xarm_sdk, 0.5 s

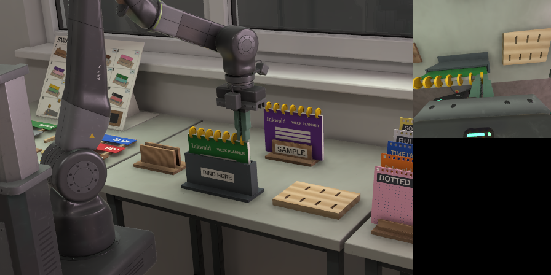R 362 -281 158, 0 0 -100, -19 -98 0, 4. Camera -1072 -891 704, 85 42 -33, 42 -91 -7
arm.set_servo_cartesian([361.8, -281.3, 158.1, 179.7, 0.2, -10.7])
arm.set_gripper_position(31)

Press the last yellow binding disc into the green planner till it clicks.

arm.set_servo_cartesian([361.4, -281.1, 152.0, 180.3, 0.2, -10.7])
arm.set_gripper_position(139)
